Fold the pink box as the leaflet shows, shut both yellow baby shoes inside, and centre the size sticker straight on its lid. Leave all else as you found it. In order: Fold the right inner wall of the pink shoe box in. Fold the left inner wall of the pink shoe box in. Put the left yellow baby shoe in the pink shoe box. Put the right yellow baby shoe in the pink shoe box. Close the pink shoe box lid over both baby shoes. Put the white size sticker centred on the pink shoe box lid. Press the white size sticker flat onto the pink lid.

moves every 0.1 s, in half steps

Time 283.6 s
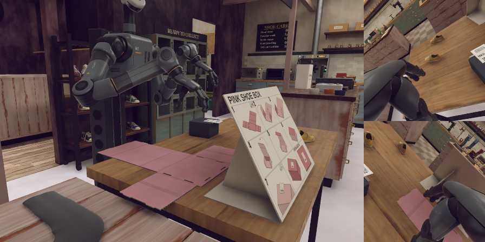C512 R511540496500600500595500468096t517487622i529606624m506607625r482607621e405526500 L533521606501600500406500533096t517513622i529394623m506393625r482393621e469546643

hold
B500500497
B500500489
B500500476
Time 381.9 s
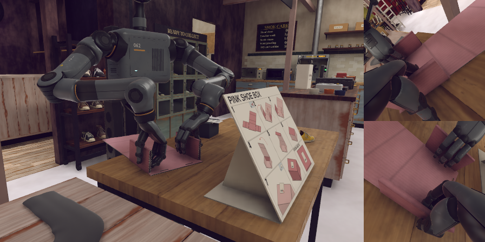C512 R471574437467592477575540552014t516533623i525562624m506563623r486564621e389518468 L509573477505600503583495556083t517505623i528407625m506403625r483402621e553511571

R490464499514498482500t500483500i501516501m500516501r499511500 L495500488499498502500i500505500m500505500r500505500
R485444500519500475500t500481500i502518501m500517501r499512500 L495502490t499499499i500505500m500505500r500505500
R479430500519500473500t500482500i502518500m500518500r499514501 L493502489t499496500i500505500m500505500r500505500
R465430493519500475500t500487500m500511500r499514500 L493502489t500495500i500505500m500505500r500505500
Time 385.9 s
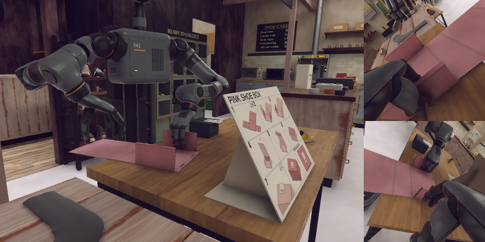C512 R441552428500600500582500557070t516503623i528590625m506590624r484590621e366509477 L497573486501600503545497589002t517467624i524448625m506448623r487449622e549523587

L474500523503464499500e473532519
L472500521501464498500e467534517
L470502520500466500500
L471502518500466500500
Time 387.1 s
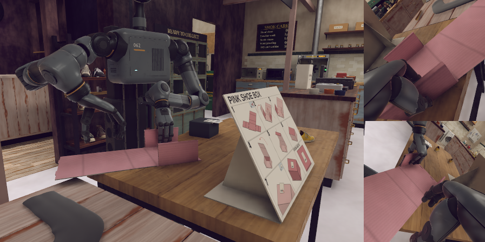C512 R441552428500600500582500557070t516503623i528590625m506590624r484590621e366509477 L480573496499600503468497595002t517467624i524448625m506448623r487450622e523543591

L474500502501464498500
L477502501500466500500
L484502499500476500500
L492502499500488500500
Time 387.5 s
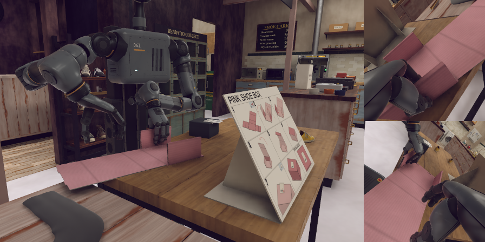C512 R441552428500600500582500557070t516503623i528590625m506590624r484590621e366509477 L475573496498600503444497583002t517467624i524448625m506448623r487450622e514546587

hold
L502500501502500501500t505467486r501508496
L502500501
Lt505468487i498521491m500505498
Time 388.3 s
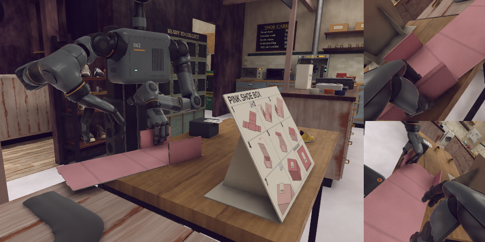C512 R441552428500600500582500557070t516503623i528590625m506590624r484590621e366509477 L474573496498600503443496582006t517470624i524447626m506447623r487449622e513546587

Lt500501500i500498500m500497500r500498500
Lt500502500i500497500m500496500r500496500
Lt500507499i501486499m500490501r499487500
Lt500511499i502480498m500486501r498482500
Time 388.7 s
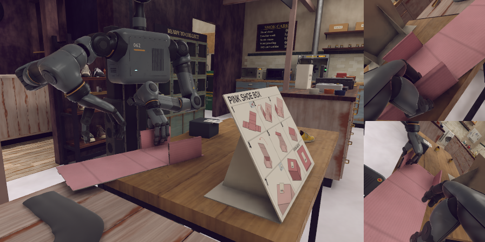C512 R441552428500600500582500557070t516503623i528590625m506590624r484590621e366509477 L474573496498600503443496582013t517473624i524442625m506442623r487443622e513546587

Lt500514500i502481499m500483501r498480500
Lt500515500i502483500m500482501r498482499
Lt500516500i501484500m500481500r499487500
Lt500517500i502484500m500482500r498482500
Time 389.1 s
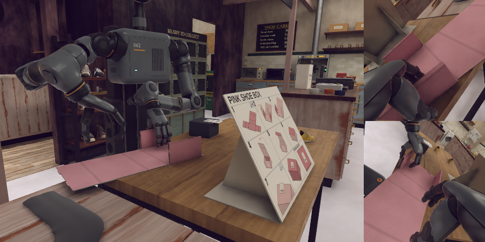C512 R441552428500600500582500557070t516503623i528590625m506590624r484590621e366509477 L474573496498600503443496582054t517490624i527419625m506420625r484420621e513546587

Lt500511500m500487500
Lt500504500r499491499
Lm500497500
Lt500499500
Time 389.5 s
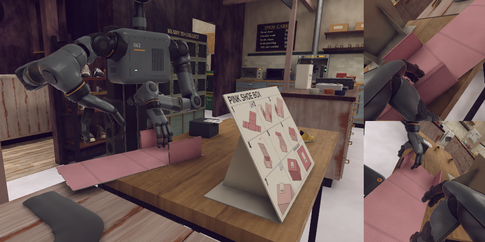C512 R441552428500600500582500557070t516503623i528590625m506590624r484590621e366509477 L474573496498600503443496582075t517499624i528408624m506407625r483407621e513546587

hold
hold
L500490500
L500470500
Re494480494 L500468500
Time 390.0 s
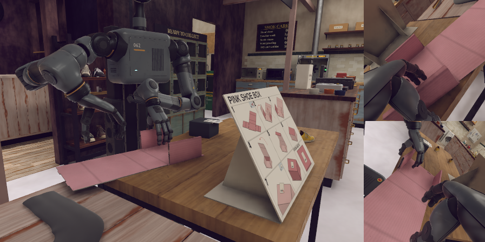C512 R441552428500600500582500557070t516503623i528590625m506590624r484590621e366509477 L474571496498600503443496582075t517500624i528408624m506407625r483407621e513546587

Re484448484
R500500500e479426481
Re483418480
Re492420480
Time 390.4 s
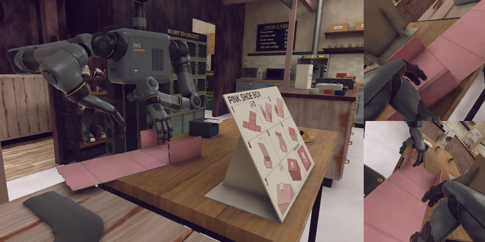C512 R441552428500600500582500557070t516503624i528590625m506590624r484590621e362495473 L474569496498600503443496582075t517500624i528408624m506407625r483407621e513546586

R502500501e500424481
Re506428483
Re507430485
R497500501e510440489
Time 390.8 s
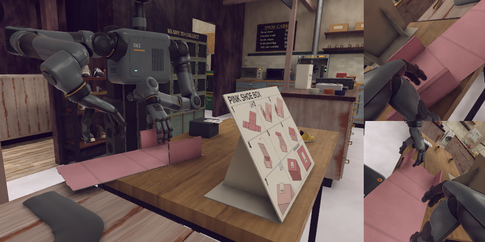C512 R441552428500600499582501557070t516503624i528590625m506590624r484590621e363479469 L474569496498600503443496582075t517500624i528408624m506407625r483407621e513546586

Re511450491
R500498500e514458490 L500498500
R500498500503500499500e513462494
Re513468494
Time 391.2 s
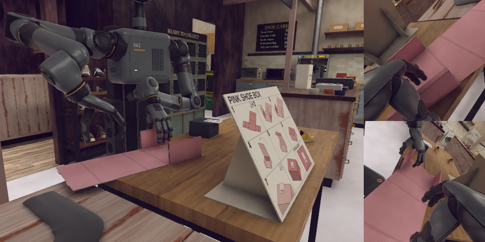C512 R441552428500600500582500557070t516503624i528590625m506590624r484590621e366469467 L474569496498600503443496582075t517500624i528408624m506407625r483407621e513546586

R500500500e509472497
Re513476494
hold
Re507482498
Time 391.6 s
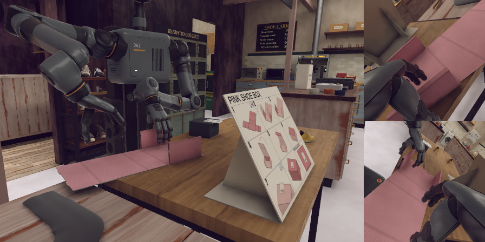C512 R441552428500600500582500557070t516503624i528590625m506590624r484590621e368465466 L474569496498600503443496582075t517500624i528408624m506407625r483407621e513546586

hold
Re509482497
hold
Re509484497
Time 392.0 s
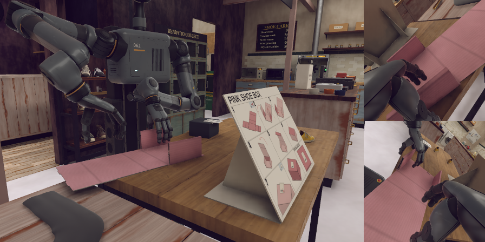C512 R441552428500600500582500557070t516503624i528590625m506590624r484590621e370461466 L474569496498600503443496582075t517500624i528408624m506407625r483407621e513546586

hold
Re509482499
hold
Re509482499
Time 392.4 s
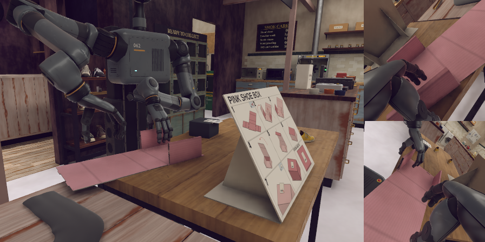C512 R441552428500600500582500557070t516503624i528590625m506590624r484590621e371458465 L474569496498600503443496582075t517500624i528408624m506407625r483407621e513546586

R495504509500510500500 L500476500
R493502521500524500500 L500434500
R485508535500534500500 L510412501e502492469
R484506537498538499500 L528420505499502497500
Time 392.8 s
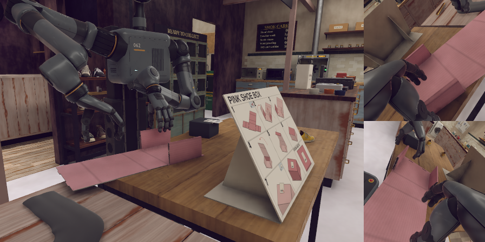C512 R439553433500600500591500541070t516503624i528590625m506590624r484590621e368455469 L476555496498600503443496582075t517500624i528408624m506407625r483407621e512545582

R486506536498538499500 L553444511
R489506534501536498500 L583470516498502499500
R489506534501536498500 L601488518498504499500
R488508536500538500500 L607494520499504497500
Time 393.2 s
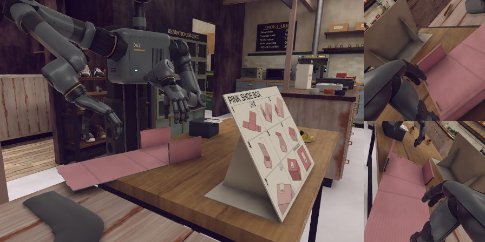C512 R437554440501600499599499514070t516503624i528590625m506590624r484590621e361452478 L494549500499600502445498584075t517500624i528408624m506407625r483407621e520544588

R486508536500538500500 L607496520497504497500
R485508535498536499500 L607496520
R487506527498530499500 L589496516498502499500e540480553
R494502519500520500500e491490520 L560496511498502499500e527484534
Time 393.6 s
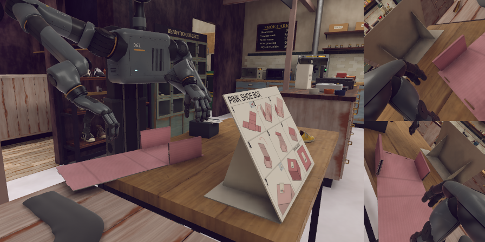C512 R434556447501600498599499490070t516503624i528590625m506590624r484590621e357448486 L515548503499600500447500585075t517500624i528408624m506407625r483407621e529540600

R496502511500514500500 L538498506
R496504507500512500500 L530498505499500497500
R494504506498512499500 L530498505
R491502501497512501500 L530498505
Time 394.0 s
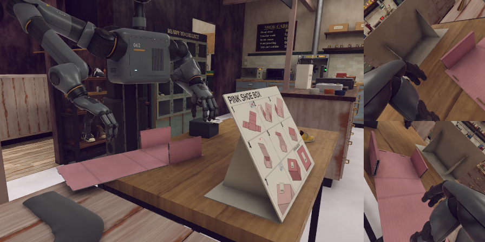C512 R433556448501600498598499481070t516503624i528590625m506590624r484590621e356446488 L521548504500600499448501585075t517500624i528408624m506407625r483407621e532538605

R496500505497512501500e508484502 L531498508498502499500
R498500512500512500500 L533498509
R500502521501512498500e478518522 L537500508
R497502516499514497500e469528530 L541498511
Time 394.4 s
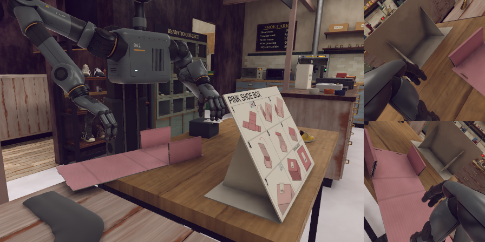C512 R432556451500600498596499472070t516503624i528590625m506590624r484590621e355446490 L529548506500600499448501586075t517500624i528408624m506407625r483407621e534537609

R494504517499514497500e471530531 L541498511499502497500
R495502515501514498500e475526532 L541498511
R494504519501520498500e476526536 L555500524498502499500
R489506526498530499500e475526545 L574502543498502499500
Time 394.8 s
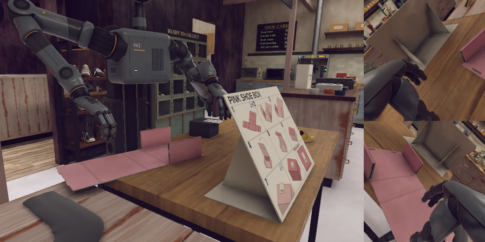C512 R431557455501600498591498459070t516503624i528590625m506590624r484590621e349452498 L540548510501600498450502586075t517500624i528408624m506407625r483407621e536534615

R488506532498536499500e480518542 L584502559498502499500
R488504536499538497500e491502529 L583502567496502499500
R490504530499532497500e503482505 L571502559
R492504518501524498500e513472485 L554502543499502497500
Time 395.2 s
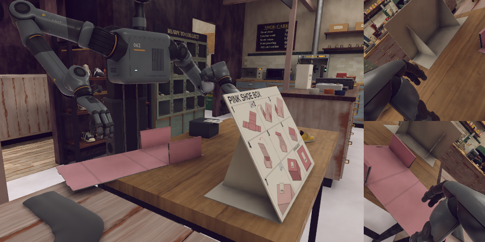C512 R428558461500600496579497439070t516503624i528590625m506590624r484590621e347453503 L555548521501600496451504587075t517500624i528408624m506407625r483407621e535527631

R493504510501518498500e527458462 L541502530
R497504510501512498500e537452449 L535502528
R501504511501506498500e536462453 L533502528
R504502508503502499500e521480473 L521502519
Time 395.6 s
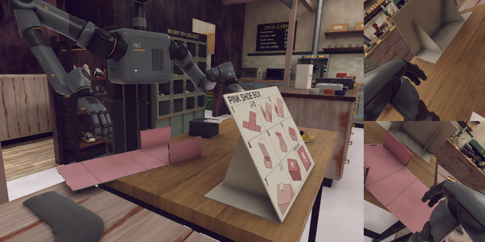C512 R427559464501600496573496432070t516503624i528590625m506590624r484590621e354444495 L564549528502600496452505588075t517500624i528408624m506407625r483407621e534524638

hold
hold
hold
L500500500
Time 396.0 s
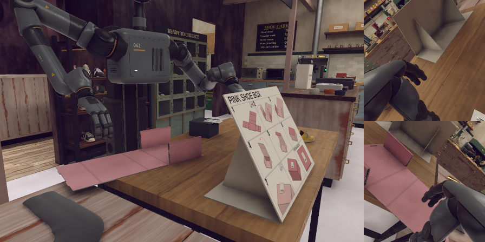C512 R428559464501600497573497432070t516503624i528590625m506590624r484590621e355443494 L564548528502600496452505587075t517500624i528408624m506407625r483407621e533523638

hold
L517502514498502499500
L548504539
L575506560498502499500
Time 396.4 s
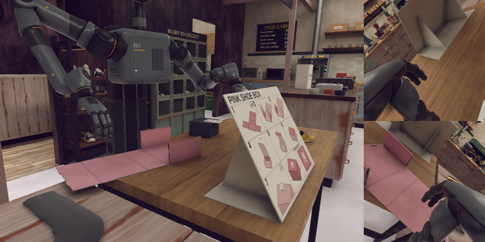C512 R428559464501600497573497432070t516503624i528590625m506590624r484590621e355443494 L571549534502600495453506588075t517500624i528408624m506407625r483407621e532521641

L585506569496504499500
L587506570
L585508568499502497500
L583508567499502497500
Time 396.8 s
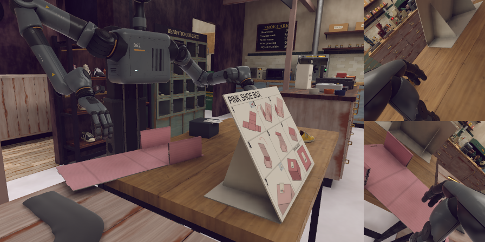C512 R428559464501600497573497432070t516503624i528590625m506590624r484590621e355443494 L589551548503600493455508589075t517500624i528408624m506407625r483407621e531515649

L583508567499502497500
L578512563499502497500
L570522556
L561530551
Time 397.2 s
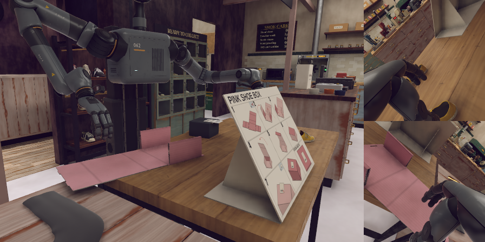C512 R428559464501600497573497432070t516503624i528590625m506590624r484590621e355443494 L606555561504600492457509590075t517500624i528408624m506407625r483407621e532511651

L555536545
L541532534
L520518517
hold
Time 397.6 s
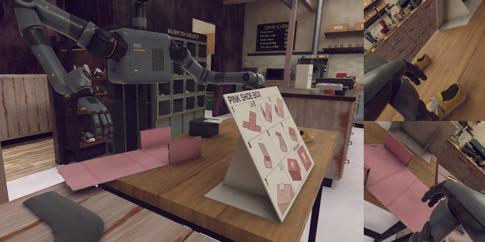C512 R428559464501600497573497432070t516503624i528590625m506590624r484590621e355443494 L613560567504600492457509590075t517500624i528408624m506407625r483407621e533512649

hold
hold
hold
L500518500t500495500i500504500m500505500r500505500
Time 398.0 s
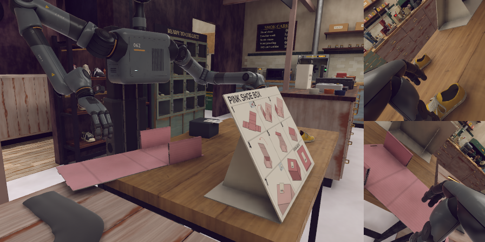C512 R428559464501600497573497432070t516503624i528590625m506590624r484590621e355443494 L613560567504600492457509590075t517499624i528408624m506407625r483407621e533512649

L498534499t500492501i500506501m500502500
L497542501500502500500t500498500i500503500r500502500
L497540501t500496500i500503500m500501500r500501500
L497540501t501487500i499508500m500505500
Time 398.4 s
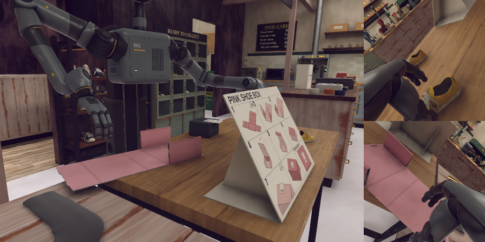C512 R428559464501600497573497432070t516503624i528590625m506590624r484590621e355443494 L612569567504600492458509590065t517494624i527413625m506410625r484411621e532514648

L497540501500502500500t500499500i500501500m500501500
L497524501t500503500i500498500m500501500
hold
hold
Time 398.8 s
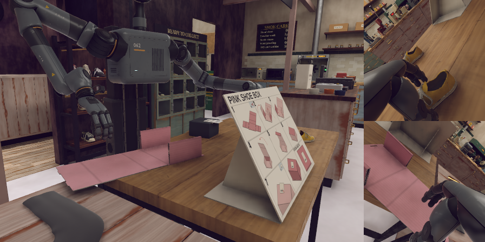C512 R428559464501600497573497432070t516503624i528590625m506590624r484590621e355443494 L612573567504600492458509591064t517494624i527413625m506412625r484411621e532516647

L500500500i500499500
Lt500499500i500503500m500503500r500503500
Lt500497500i500505500m500505500r500505500
Lm500505500r500505500
Lt500497500i500505500m500505500r500505500
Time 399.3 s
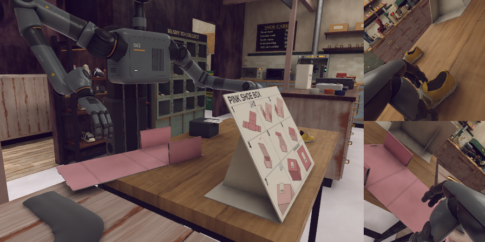C512 R428559464501600497573497432070t516503624i528590625m506590624r484590621e355443494 L612573567504600492458509591058t517491624i527417625m506417625r484416621e532516647

Lt500497500i500505500m500505500r500505500
Lt500497500i500505500m500505500r500505500
Lt500497500i500505500m500505500r500505500
Lt500497500i500505500m500505500r500505500
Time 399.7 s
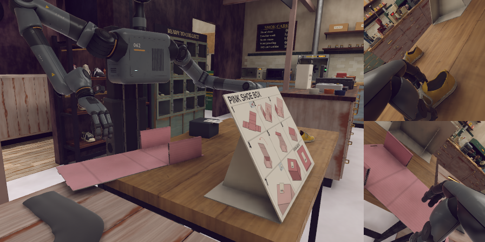C512 R428559464501600497573497432070t516503624i528590625m506590624r484590621e355443494 L612573567504600492458509591048t517488624i526423625m506423625r485422621e532516647

Lt500496500i500505500m500505500r500505500
Lt500496500i500505500m500505500r500505500
Lt500495500i500505500m500505500r500505500
Lt500495500i500505500m500505500r500505500
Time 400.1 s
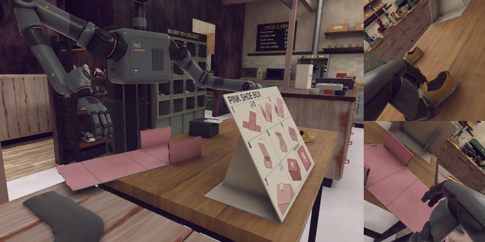C512 R428559464501600497573497432070t516503624i528590625m506590624r484590621e355443494 L612573567504600492458509591038t517483624i526429625m506428625r485428621e532516647

Lt500495500i500505500m500499500r500504500
Lt500494500i500505500m500498500r500504500
Lt500496499i500502499m500502499r501506500
Lt500490498i500505499m500505499
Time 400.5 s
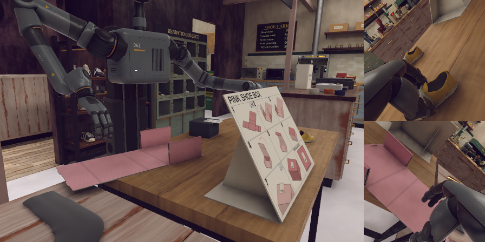C512 R428559464501600497573497432070t516503624i528590625m506590624r484590621e355443494 L612573567504600492458509591035t517481624i525431625m506428625r486433621e532516647

Lt501485497i499508498m500507499
Lt501483497i499509498m500505499
Lt501483497i499510498m500506499
Lt501483496r500502499
hold
Li499510497
hold
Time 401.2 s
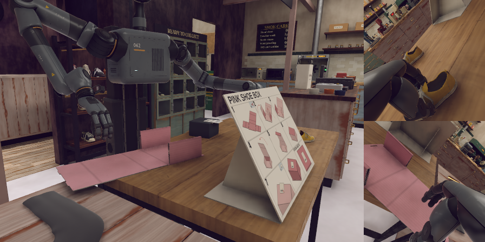C512 R428559464501600497573497432070t516503624i528590625m506590624r484590621e355443494 L612573567504600492458509591032t517480624i525432625m506431625r486435621e532516647

L498496499
L495474496
L489450488
L469440471500510500500
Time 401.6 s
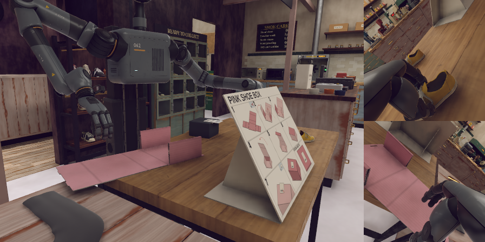C512 R428559464501600497573497432070t516503624i528590625m506590624r484590621e355443494 L611570566504600492458509591032t517480624i525432625m506431625r486435620e531515648

L452440453498520499500
L439442440500524500500
L435444435499524502500
L430452431499526502500
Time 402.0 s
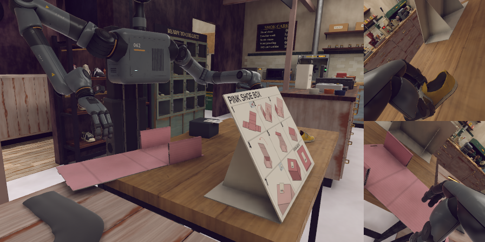C512 R428559464501600497573497432070t516503624i528590625m506590624r484590621e355443494 L598556554503600491473509596032t517480624i525432625m506431625r486435620e533511649

L428462429499528502500
L427476426500530500500
L426488424500532500500
L425494421499534502500
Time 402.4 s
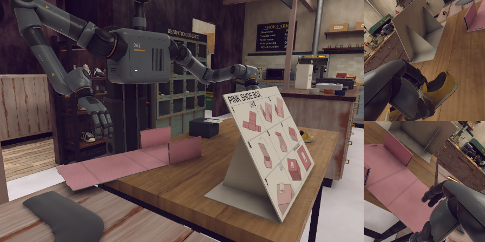C512 R428559464501600497573497432070t516503624i528590625m506590624r484590621e355443494 L582550539501600492495508600032t517480624i525432625m506431625r486435620e539511644

L425496421497534501500
L423498420497534501500
L422498422499534502500
L418496427500534500500
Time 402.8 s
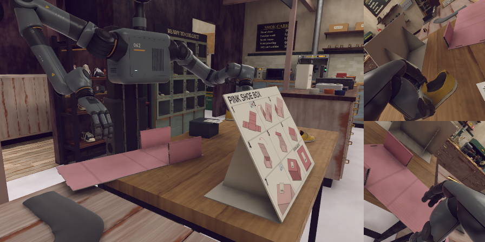C512 R428559464501600497573497432070t516503624i528590625m506590624r484590621e355443494 L566550522498600492521509597032t517480624i525432625m506431625r486435620e546514633

L415498432498532499500
L408500441497528501500t502483497m500506498r500501500
L403500448499526502500
L403500450499526502500
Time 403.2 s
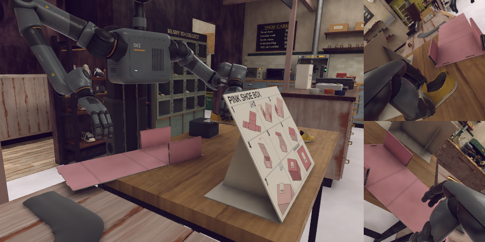C512 R428559464501600497573497432070t516503624i528590625m506590624r484590621e355443494 L546550509496600492542509590032t517480624i525433625m506431625r486435621e549518621

L403502450499526502500
L403502450500526500500
L403502450498526499500
L403500450497526501500
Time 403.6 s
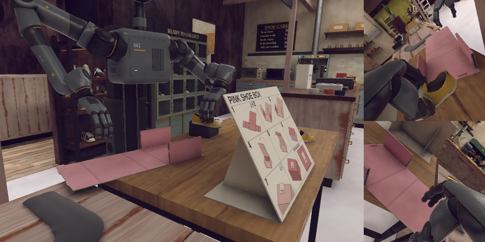C512 R428559464501600497573497432070t516503624i528590625m506590624r484590621e355443494 L527550499495600493557508582032t517480624i525433625m506431625r486435621e550522607

L402500452499526502500
L403500450500524500500
L403502450500524500500
L404504446499522502500
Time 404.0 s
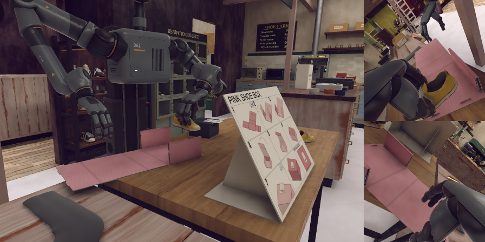C512 R428559464501600497573497432070t516503624i528590625m506590624r484590621e355443494 L503551488494600495573508568032t517480624i525433625m506431625r486435621e548525589

L407506443497518501500
L410508439
L418508440e456510427
L450504461
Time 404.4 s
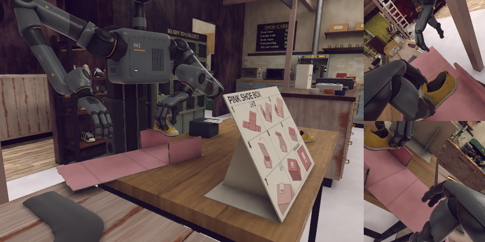C512 R428559464501600497573497432070t516503624i528590625m506590624r484590621e355443494 L486552476493600495578508562032t517480624i525433625m506431625r486435621e540527571

hold
hold
hold
L502500501
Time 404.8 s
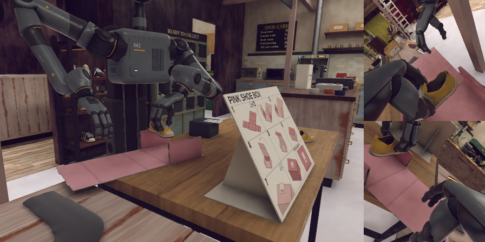C512 R428559464501600497573497432070t516503624i528590625m506590624r484590621e355443494 L482553473493600494578509562032t517480624i525433625m506431625r486435621e539527570

hold
hold
L503500499
hold
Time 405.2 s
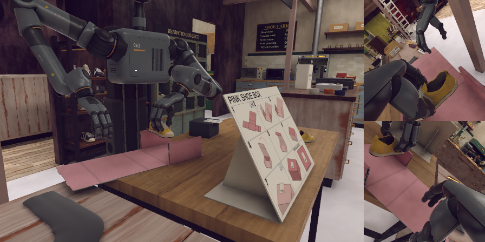C512 R428559464501600497573497432070t516503624i528590625m506590624r484590621e355443494 L482553473493600494578509562032t517480624i525433625m506431625r486435621e539527570

Lt503482497
hold
hold
L498534499
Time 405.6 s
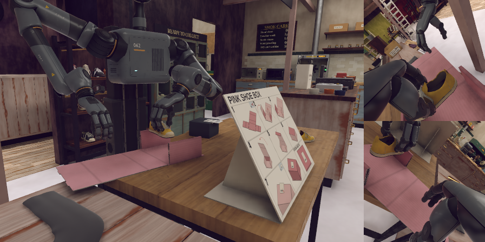C512 R428559464501600497573497432070t516503624i528590625m506590624r484590621e355443494 L482553473493600494578509562031t518480624i525432625m506431625r486436621e539527570

L496566499
L496574499
L496562499
L497546501
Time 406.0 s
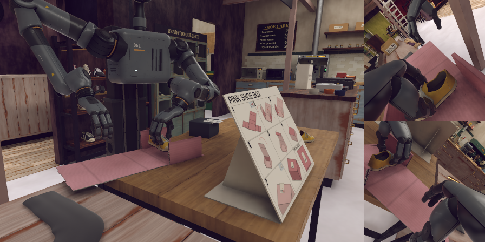C512 R428559464501600497573497432070t516503624i528590625m506590624r484590621e355443494 L482565472493600495578509562031t518480624i525432625m506431625r486436621e536530572

L499532502
L500524500
L500518500
L500510500t501483496
